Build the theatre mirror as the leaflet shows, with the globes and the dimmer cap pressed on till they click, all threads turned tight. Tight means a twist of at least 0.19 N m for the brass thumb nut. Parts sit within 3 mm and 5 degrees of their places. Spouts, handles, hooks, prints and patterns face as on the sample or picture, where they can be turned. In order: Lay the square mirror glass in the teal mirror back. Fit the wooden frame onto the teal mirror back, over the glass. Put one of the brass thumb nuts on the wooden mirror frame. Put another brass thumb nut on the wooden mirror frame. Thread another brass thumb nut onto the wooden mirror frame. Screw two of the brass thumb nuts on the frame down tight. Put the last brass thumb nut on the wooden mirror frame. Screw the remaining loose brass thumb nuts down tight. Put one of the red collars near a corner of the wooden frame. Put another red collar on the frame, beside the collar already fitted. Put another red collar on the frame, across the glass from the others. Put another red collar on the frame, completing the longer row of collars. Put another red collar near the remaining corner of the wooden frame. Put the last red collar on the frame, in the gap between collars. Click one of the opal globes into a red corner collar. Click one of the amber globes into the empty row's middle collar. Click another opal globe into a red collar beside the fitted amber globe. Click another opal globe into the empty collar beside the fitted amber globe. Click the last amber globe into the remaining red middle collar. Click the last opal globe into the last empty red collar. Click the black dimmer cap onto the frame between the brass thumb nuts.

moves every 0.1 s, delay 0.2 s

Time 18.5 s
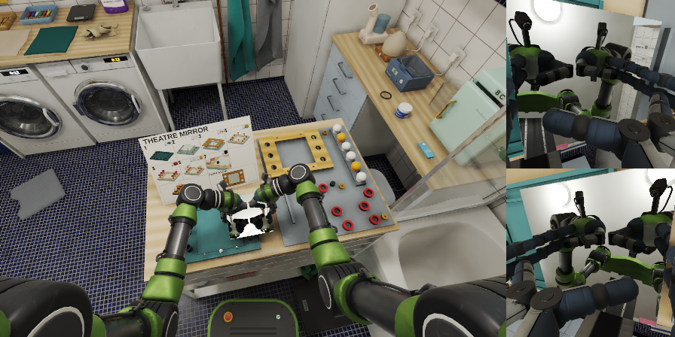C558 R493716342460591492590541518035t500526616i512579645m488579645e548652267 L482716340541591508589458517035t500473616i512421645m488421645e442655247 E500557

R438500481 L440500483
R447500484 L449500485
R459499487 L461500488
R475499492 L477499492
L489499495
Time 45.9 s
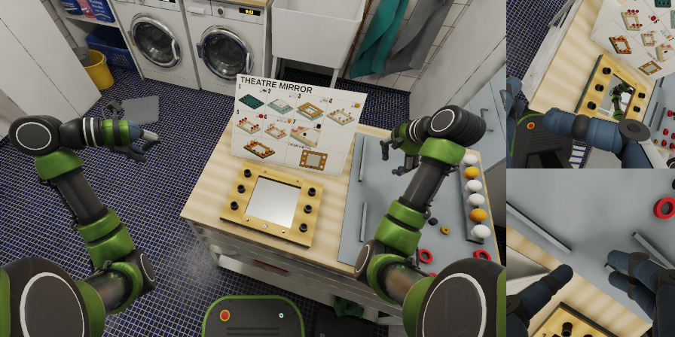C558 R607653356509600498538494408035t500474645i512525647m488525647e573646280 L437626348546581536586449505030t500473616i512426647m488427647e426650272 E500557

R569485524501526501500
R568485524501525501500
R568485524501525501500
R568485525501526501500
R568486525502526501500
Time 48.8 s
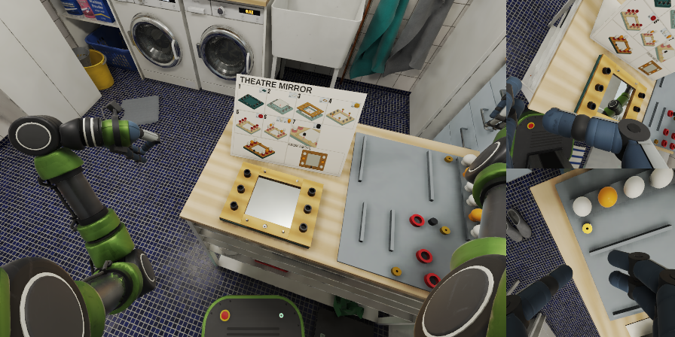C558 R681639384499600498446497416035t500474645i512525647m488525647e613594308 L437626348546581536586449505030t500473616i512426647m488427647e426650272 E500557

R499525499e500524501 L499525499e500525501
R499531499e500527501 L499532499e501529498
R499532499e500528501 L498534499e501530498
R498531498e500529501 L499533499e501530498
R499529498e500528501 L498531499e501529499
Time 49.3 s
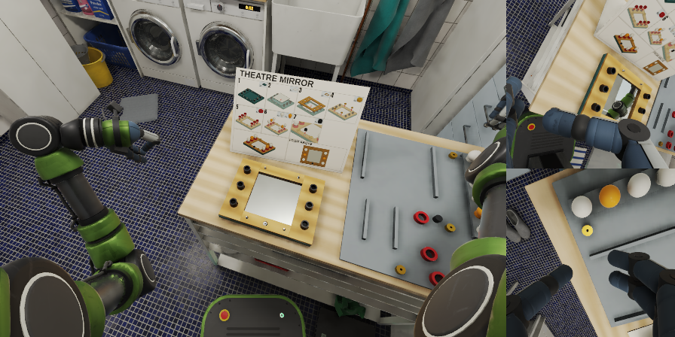C558 R681639384499600498446497416035t500474645i512525647m488525647e613595308 L437627348546581536586449505030t500473616i512426647m488427647e426651271 E500557

R499526498e500527501 L499528499e500528501
R499526499e500526501 L499527499e500528501
R499526499e500526501 L499527499e500528501
R498527499e500526501 L499528499e500528501
R498527499e500526501 L499528499e500528500
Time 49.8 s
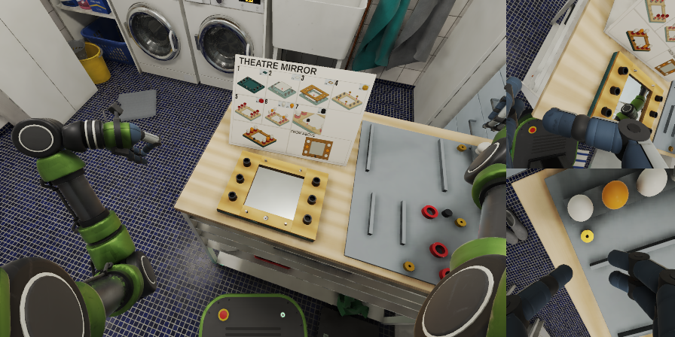C558 R681640384499600498446497416035t500474645i512525647m488525647e613595308 L437627348546581536586449505030t500473616i512426647m488427647e426651271 E500557

R498525499e500526501 L499526498e500527501
R499526499e500526501 L499527498e500527501
R499526499e500526501 L499527499e500528501
R499527498e500526501 L499528499e500528501
R499526498e500526501 L499527499e500528501
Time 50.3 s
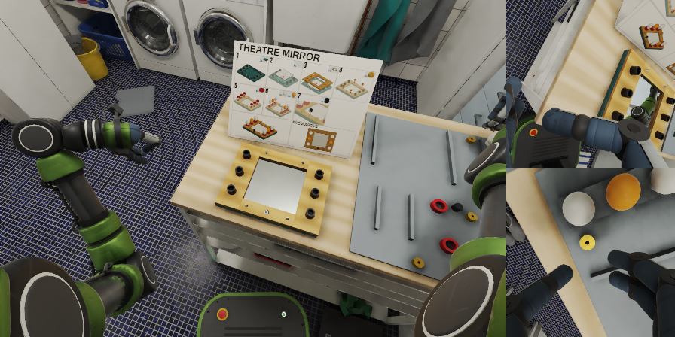C558 R681640384499600498446497416035t500474645i512525647m488525647e613595308 L437627348546581536586449505030t500473616i512426647m488427647e426651271 E500557

R499524499e500526501 L499525499e499527502
R499520499e501525501 L499521499e498526505
R499513499e501518501 L499515499e497520505
hold
hold
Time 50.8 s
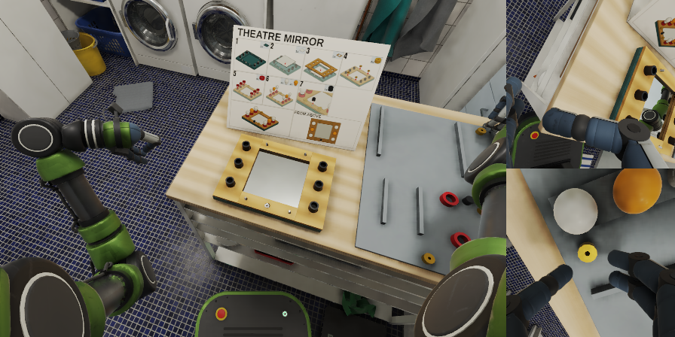C558 R681639384499600498446497416035t500474645i512525647m488525647e613595308 L437626348546581536586449505030t500473616i512426647m488427647e426651272 E500557

hold
hold
R500509500
R502518501
R502523501
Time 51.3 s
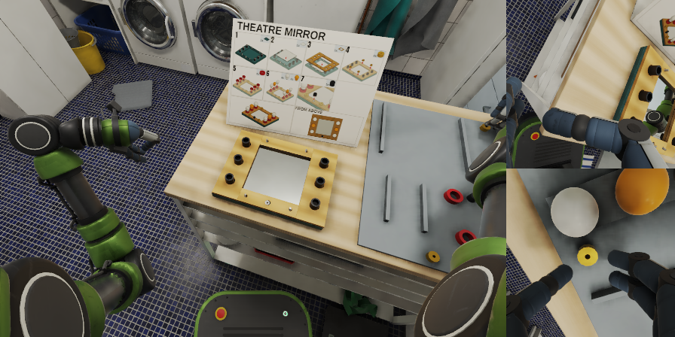C558 R681638384499600498446497416035t500474645i512525647m488525647e613593308 L437625348546581536586449505030t500473616i512426647m488427647e426650272 E500557

R502523500
R500516499
hold
hold
hold
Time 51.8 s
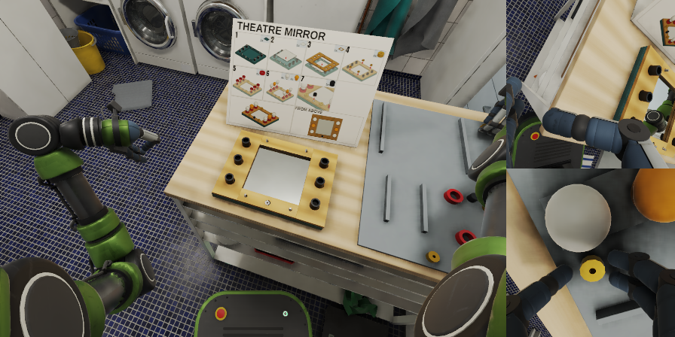C558 R682646385499600498446497416035t500474645i512525647m488525647e613592308 L437625348546581536586449505030t500473616i512426647m488427647e425650272 E500557

hold
Rt500505500i500495500m500495500
hold
Ri500495500m500495500
Rt500505500i500495500m500495500
Rt500505500i500495500m500495500
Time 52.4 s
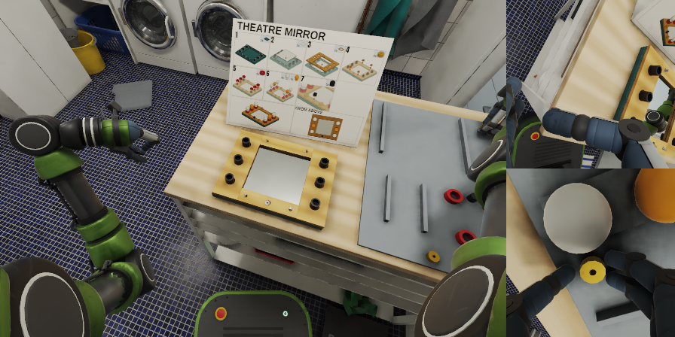C558 R682646385499600498446498416027t500477645i512521647m488521647e613593308 L437626348546581536586449505030t500473616i512426647m488427647e426650272 E500557

Rt500501500i500499500m500499500
Rt500508497i500494498m500494498
Rt500514494i500489496m500489496
Rt500516494i500487496m500488496
Ri500488496m500488496
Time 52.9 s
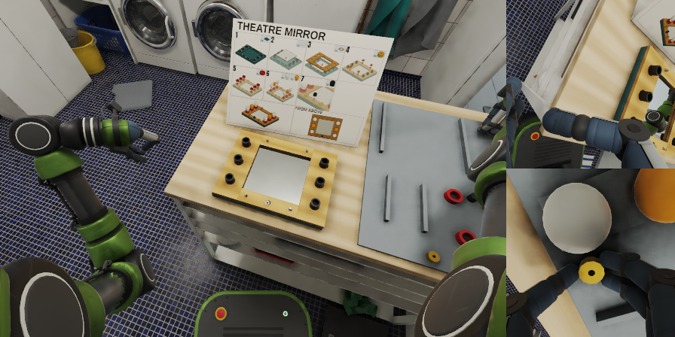C558 R682647385499600498446497416016t500483644i512516646m488515646e613593308 L437626348546581536586449505030t500473616i512426647m488427647e426650272 E500557

hold
Rt500512496i500489496m500489496
Rt500509497i500492497m500492497
Rt500506498i500494498m500495498
Rt500505498i500495498
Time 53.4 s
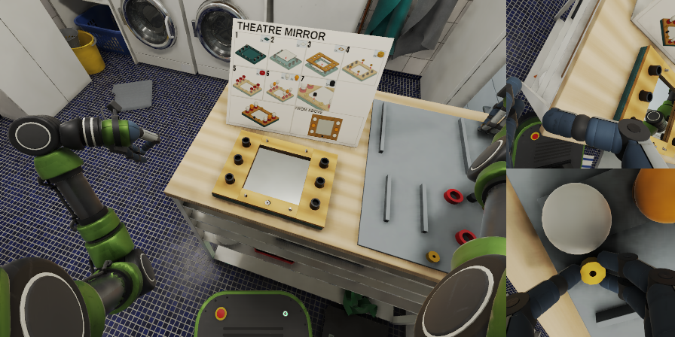C558 R682647385499600498446497416014t500484644i512515646m488515646e613593308 L437626348546581536586449505030t500473616i512426647m488427647e426650272 E500557

R499497498t500505499m500496499 L499498499
R499492498i500496499e501490501 L499493499e500493501
R499485498i500495498e501483501 L499486499e500486501
R499476499t500506498e501474501 L499478499e500478501
R499469499t500505498i500496498e500471501 L499470499e499473503
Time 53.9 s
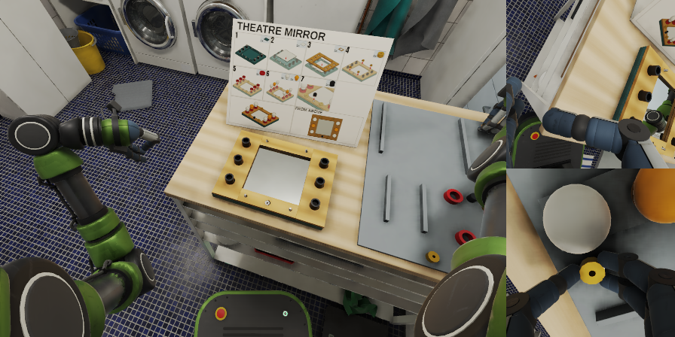C558 R682646384499600497446497416016t500483645i512515646m488515646e613593308 L437625348546581536586449505030t500473616i512426647m488427647e425650272 E500557

R498465499t500504499i500497499m500496499e500469501 L499467499e498471504
R498466498e500469501 L499467499e499470503
R498467498i500496499e500468501 L499469499e499470502
R499469498e500468501 L499470499e500470501
R499468499m500497499e501467501 L499469499e500470501
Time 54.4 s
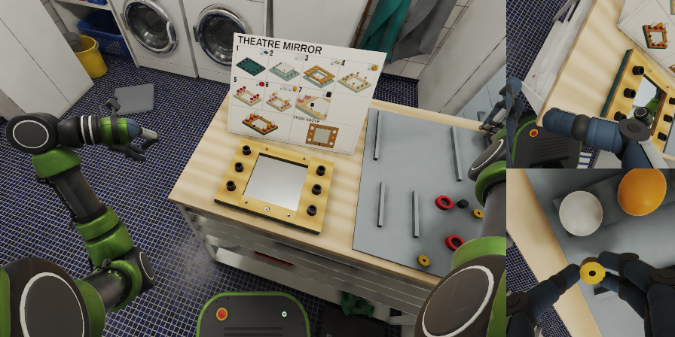C558 R682645384499600497446497416016t500483645i512516646m488515646e613592308 L437624348546581536586449505030t500473616i512426647m488427647e425649273 E500557

R499469499i500497499e500467501 L499470499e500470501
R499468499t500503499e500467501 L499470499e500470501
R498468498e500468501 L499470499e500471501
R498469498i500498499m500498499e500468501 L499471499e500471500
R498470498e500468501 L499471499e500471500
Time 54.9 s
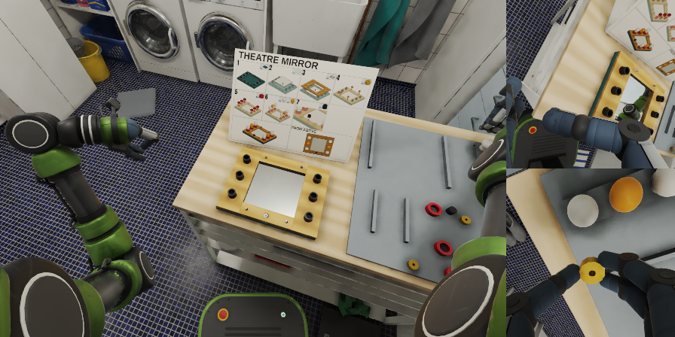C558 R682645385499600498446497416016t500482645i512516646m488515646e613592308 L437624348546581536586449505030t500473616i512426647m488427647e425649273 E500557

R499474499e500468501 L499475499e502472497
R499480499m500497499e500472501 L498481499e502477497
Rt500504498i500497499
R498494498t500505498i500496499m500496499
hold
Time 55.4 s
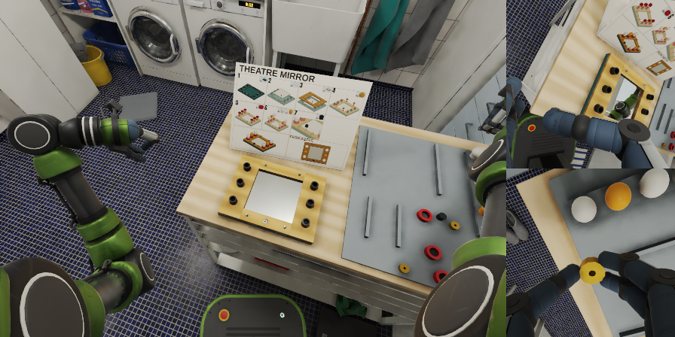C558 R682647385499600498446497416016t500483645i512516646m488515646e613592308 L437625348546581536586449505030t500473616i512426647m488427647e425650272 E500557

Rt500506498i500495499m500495498
Rm500494498
hold
Rm500495498 L499499498
R497498498500499500500
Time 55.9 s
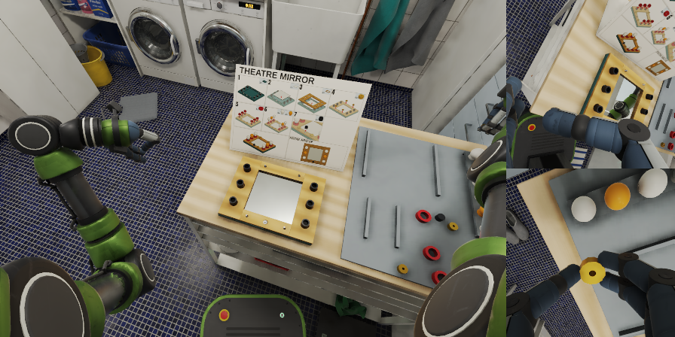C558 R682647384499600498446497416016t500483644i512516646m488515646e613593308 L437626348546581536586449505030t500473616i512426647m488427647e425650272 E500557

R488499495500497500500
R476500492500493500500t500505499m500496499
R460502487500488500500
R446504482500483500500
R436505478500480500500
R430505476500478500500
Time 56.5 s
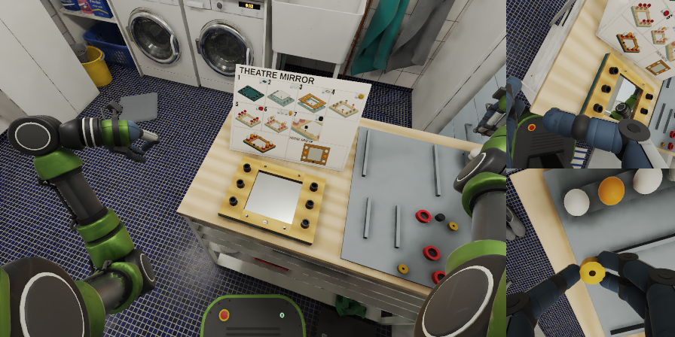C558 R674647382499600498453497412016t500483645i512515646m488515646e607608304 L437626348546581536586449505030t500473616i512426647m488427647e425650272 E500557

R428505475500477501500
R427506476499477501500
R427507476499477501500t500504499i500497499m500496499
R427507476499476501500t500503499m500497499
R428507476499476501500
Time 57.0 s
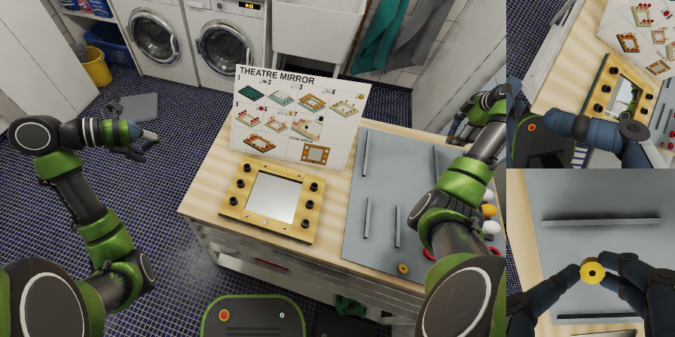C558 R650650374500600498478498402016t500483645i512515646m488515646e595626296 L437626348546581536586449505030t500473616i512426647m488427647e426650272 E500557

R427506476500476501500
R427506478500477501500t500503499i500498499
R427506480500477501500m500498499
R426507483499476501500
R426507485499476500500
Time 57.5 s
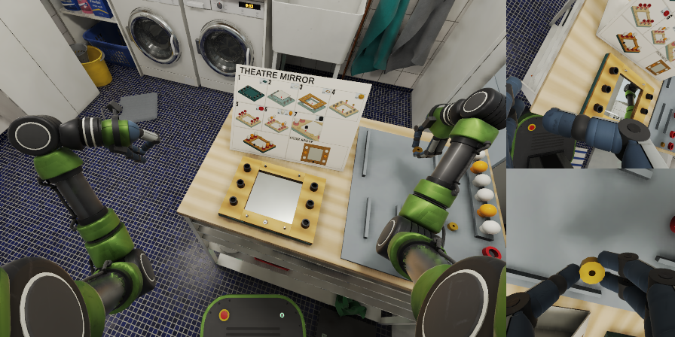C558 R619653365501600498513498401016t500482645i512516646m488515646e579642285 L437626348546581536586449505030t500473616i512426647m488427647e426650272 E500557

R425507489499476500500t500504498i500496499m500496499
R425507491500476501500t500505498
R425507495500476501500i500495499m500495499
R425508497500476501500t500506498m500494498
R425507501500476501500i500494498
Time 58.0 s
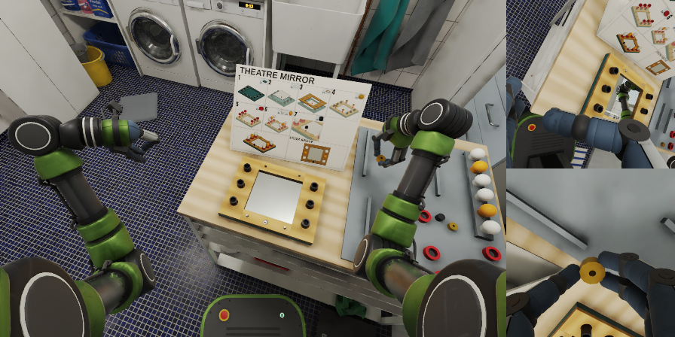C558 R593656360502600497541497409016t500483645i512516646m488515646e569647280 L437626348546581536586449505030t500473616i512426647m488427647e426650272 E500557

R426507503500476501500i500495498m500495498
R426507506500476501500t500505498
R426507507500476501500t500504499i500497499m500497499
R426507508500476500500m500496499
R426507509500476500500t500505499i500496499
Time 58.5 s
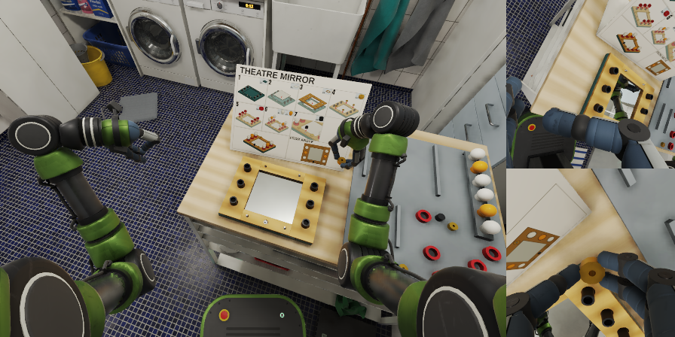C558 R560659361503600498571497430015t500483645i512515646m488515646e558649278 L437626348546581536586449505030t500473616i512426647m488427647e426650272 E500557

R426507509500476500500
R426507509500476501500
R426507509500476501500i500496499
R427509508500477501500t500503499i500497499m500497499
R433515508500479501500t500502499i500498499m500498499
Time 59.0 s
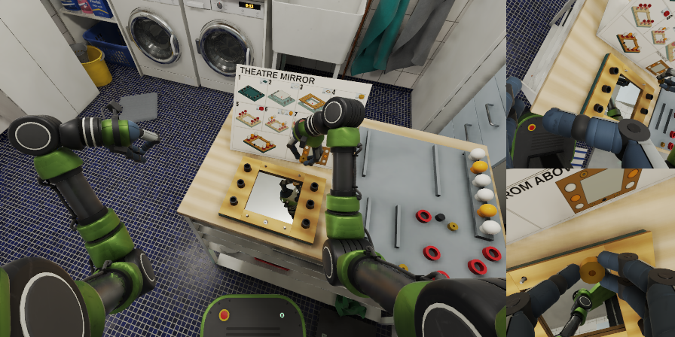C558 R531662365504600499590496457016t500483645i512515646m488515646e549647283 L437626348546581536586449505030t500473616i512426647m488427647e426650272 E500557

R443522506500482501500 L501499499
R462526504500487501500t500502499i500499499m500499499
R479526501t500503499i500498499m500498499
R492518500t500505499i500496499m500496499
R498510499t500508497i500494498m500494498
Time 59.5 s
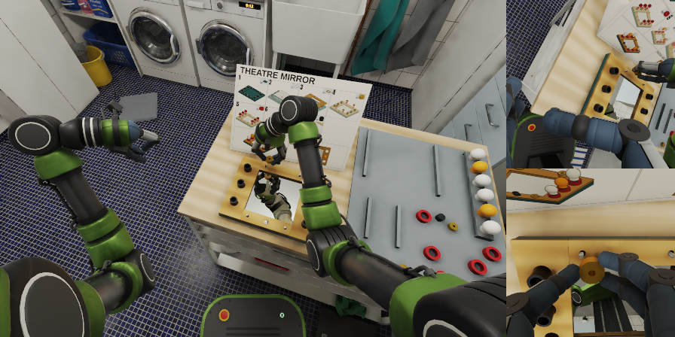C558 R508670368504600499598496481017t500482645i512516646m488515646e542645286 L437626348546581536586449505030t500473616i512426647m488427647e426650272 E500557

Rt500508497i500493498m500493498
hold
Rt500506498i500494498
Rm500494498
hold
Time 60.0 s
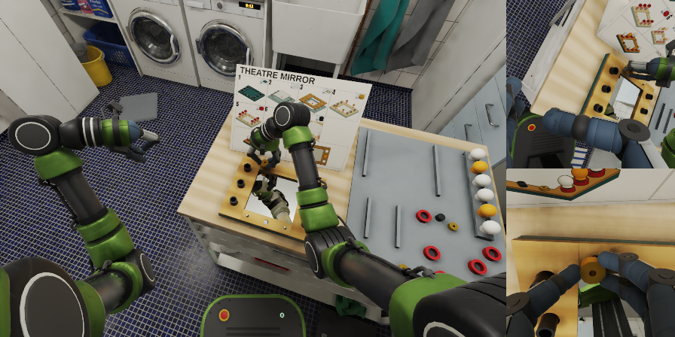C558 R507674368503600499598497482015t500483645i512515646m488515646e542645286 L437626348546581536586448505030t500473616i512426647m488427647e426650272 E500557

Rt500505498m500495498
R502499500i500495499
R503499500t500505499
Rt500506498
Rt500504499i500496499m500497499
Rt500503499i500497499
Ri500498499m500498499
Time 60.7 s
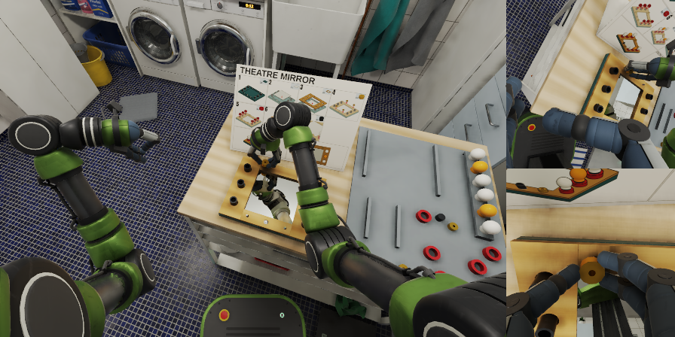C558 R507674368503600499598497482015t500483645i512515646m488515646e542645286 L437626348546581536586449505030t500473616i512426647m488427647e426650272 E500557

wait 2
R502501499501500502500i500497499
R502502499501500503500t500504499i500496499m500496499
R502502499501500503500
R501502500
Rm500497499
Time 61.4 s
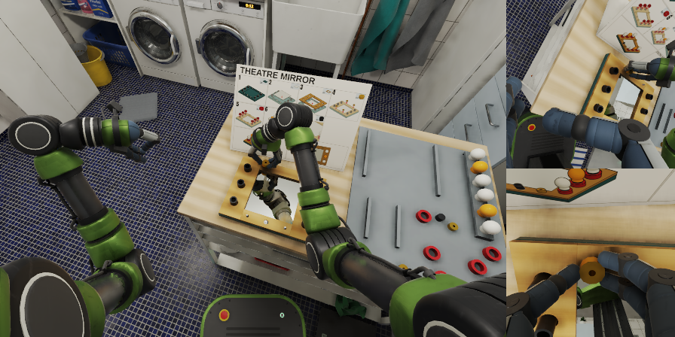C558 R507674368501600500598499482016t500482645i512515646m488515646e543645285 L437626348546581536586449505030t500473616i512426647m488427647e426650272 E500557

R500501499
R501500498i500497499
Rt500503499m500498499
R502500498i500498499
R502500499
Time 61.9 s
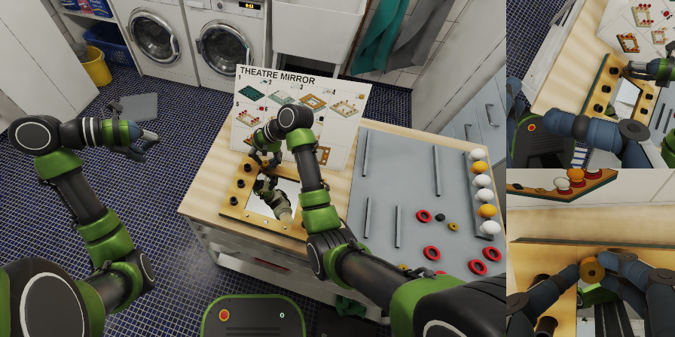C558 R507675368500600500598500482016t500482645i512515646m488515646e543646285 L437626348546581536586449505030t500473616i512426647m488427647e426650272 E500557

R501502500m500498500
R500504500t500504499i500497499m500497500
R500504499i500496499m500496499
hold
Ri500497499m500497499
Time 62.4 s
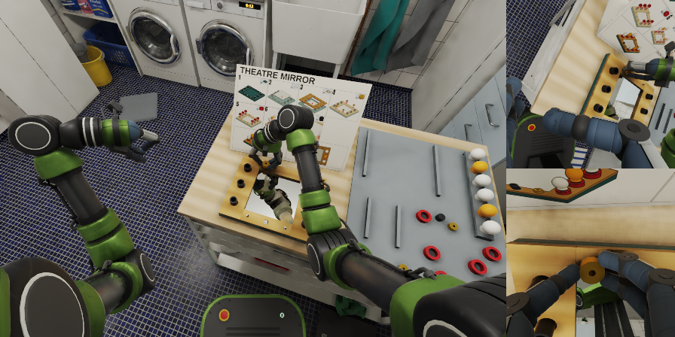C558 R507676369500600500598500482016t500482645i512515646m488515646e543646285 L437626348546581536586449505030t500473616i512426647m488427647e426650272 E500557

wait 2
Rt500502500i500499500m500499500
Rt500499500i500500501m500499500
Rt500498500i500502500m500501500
Rt500497500i500503500m500503500
Rt500496500i500504500m500504500
Rt500493500i500509500m500509500
Rt500495500
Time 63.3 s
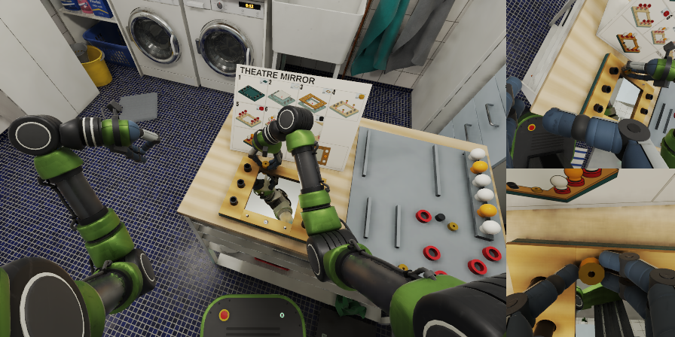C558 R507676368500600500598500482020t500480645i512517646m488517646e543646284 L437626348546581536586449505030t500473616i512426647m488427647e426650272 E500557

hold
Rt500499500
Rt500499500
hold
R501498499
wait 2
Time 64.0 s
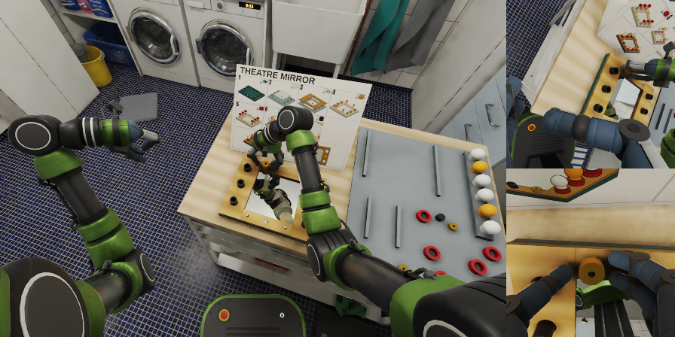C558 R507676368500600500598500482035t500474645i512525646m488525646e543646284 L437626348546581536586449505030t500473616i512426647m488427647e426650272 E500557

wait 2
R500498499 L501498499
R500495499e500494501 L501494499e500495500
R500489499e500488501 L501489499e500489500
R501482499e500481501 L501482499e500482500
R501475499e500476501 L501476498e500476501
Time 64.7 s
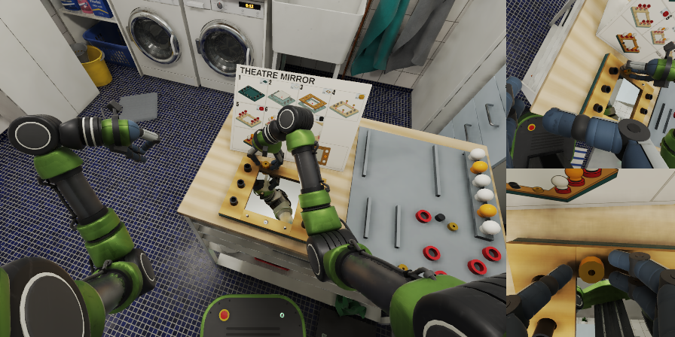C558 R507676368500600500598500482035t500473645i512525646m488525646e543646284 L437625348546581536586448505030t500473616i512426647m488427647e426650272 E500557

R501469499e500472502 L501469498e499472503
R501465499e500470503 L500465498e498470504
R501466499e500470503 L500466499e498470504
R501469499e500471502 L500469499e499471502
R501471499e500471502 L501470499e500471501
